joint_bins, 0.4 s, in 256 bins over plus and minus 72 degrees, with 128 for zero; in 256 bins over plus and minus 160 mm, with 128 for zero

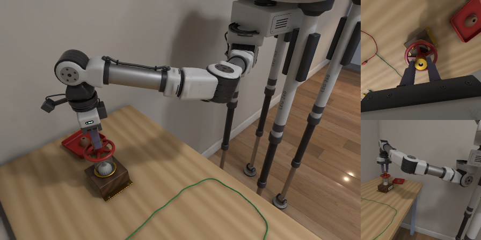R joints -44 99 79 65 -93 -104 163, 855 125 1037, 0 0 -100, -8 -100 0, 27. Torso joints 631. Base. Camera 876 679 1502, -36 -69 -62, -88 47 -2

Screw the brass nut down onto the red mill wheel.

128 128 128 128 128 128 128 92 128 128 128 128
